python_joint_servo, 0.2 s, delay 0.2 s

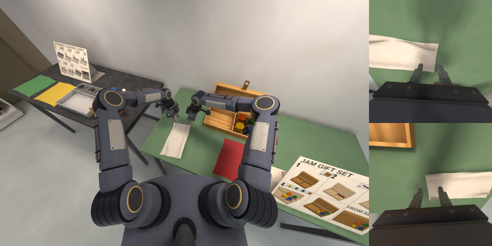R joints 15 70 47 81 -67 60 -23, 555 -38 92, 5 19 -98, -97 26 0, 39. L joints 7 67 27 69 -33 57 -78, 573 53 85, -8 -30 -95, 97 -25 -1, 39. Torso joints 586. Base. Head 0 55. Camera 47 0 788, 57 0 -82, 0 -100 0
right.servo_j([0.262, 1.224, 0.825, 1.406, -1.172, 1.046, -0.407])
right.gripper.move(0.039)
left.servo_j([0.128, 1.170, 0.469, 1.204, -0.574, 0.987, -1.361])
left.gripper.move(0.039)
torso.move(0.586)
base.move(0.000, 0.000, 0.000)
head.move(-0.002, 0.961)

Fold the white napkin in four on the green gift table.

right.servo_j([0.271, 1.206, 0.801, 1.441, -1.185, 0.996, -0.295])
left.servo_j([0.127, 1.228, 0.513, 1.081, -0.560, 1.084, -1.500])
